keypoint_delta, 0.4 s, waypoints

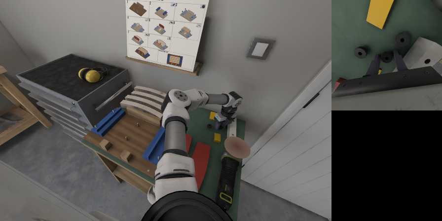R 342 648 504, 0 100 0, 95 0 31, 38. Base. Head 22 45. Camera 662, 0 71 71, 100 0 0

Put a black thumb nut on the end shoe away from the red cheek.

R500500500536499512464499488 B500500500 E500500
